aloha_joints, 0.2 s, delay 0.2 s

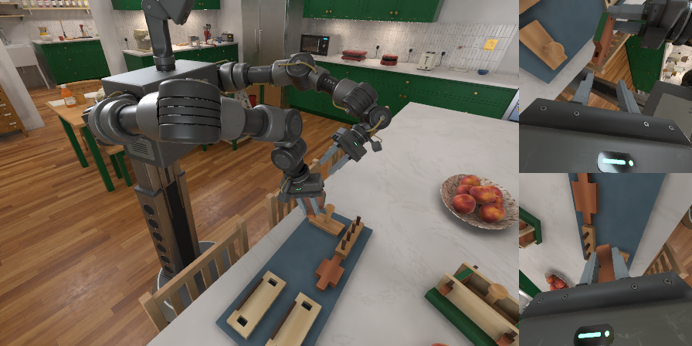R joints 110 17 -117 98 -55 -3 -104, 609 -101 166, 35 14 -93, -93 -7 -36, 24. L joints 104 2 -134 42 -37 88 106, 613 51 236, -49 -56 -67, -64 -28 71, 42. Torso joints 831. Base. Camera 698 -657 667, -35 75 -56, 91 43 1
[1.807, 0.040, -2.332, 0.740, -0.639, 1.539, 1.844, 0.38, 1.918, 0.292, -2.045, 1.719, -0.955, -0.059, -1.808, 0.21, 0.831, 0.000, 0.000, 0.000]

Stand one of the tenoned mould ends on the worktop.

[1.805, 0.038, -2.335, 0.734, -0.637, 1.543, 1.846, 0.38, 1.920, 0.259, -2.052, 2.016, -0.878, -0.556, -1.841, 0.00, 0.831, 0.000, 0.000, 0.000]
